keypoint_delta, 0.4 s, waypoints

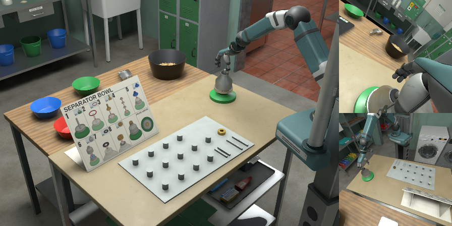R 279 960 1871, -5 100 -2, -46 0 89, 69, tips 15 5 125, 24 88 126, 7 90 125. Base. Camera 1158, 0 55 83, 100 0 0

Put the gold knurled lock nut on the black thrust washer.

R474528377510501524505501478t500509500i500491500m500492500 B500500500
